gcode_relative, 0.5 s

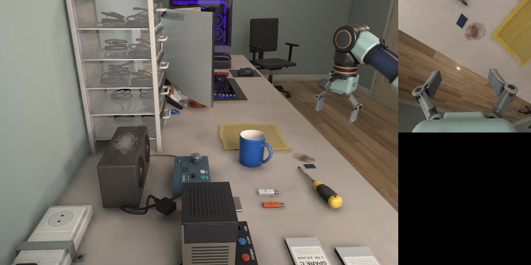R 415 221 147, 8 -1 -100, 79 61 5, 96. Base. Camera -442 665 477, 91 -3 -40, -3 -100 0

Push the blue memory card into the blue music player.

G91 G1 X-34.7 Y29.8 Z-36.4 A19.6 B11.3 C-21.3 S96.0
